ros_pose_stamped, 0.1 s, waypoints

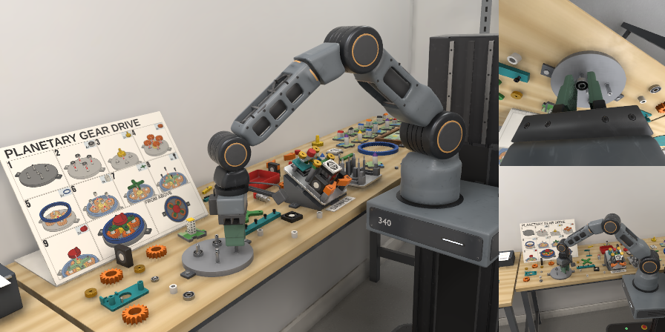R 556 -166 47, 0 -1 -100, 71 70 0, 21. Base. Camera 1126 551 482, -63 -72 -29, -74 67 -7
pose: {position: {x: 0.5560, y: -0.1663, z: 0.0468}, orientation: {x: 0.384, y: 0.923, z: -0.004, w: 0.002}}
gripper: {position: 0.0207}
base: {forward: 0.0000, left: 0.0000, turn_left: 0.000}

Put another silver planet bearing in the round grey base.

pose: {position: {x: 0.5555, y: -0.1657, z: 0.0416}, orientation: {x: 0.384, y: 0.923, z: -0.002, w: -0.003}}
gripper: {position: 0.0098}
base: {forward: 0.0007, left: 0.0000, turn_left: 0.000}
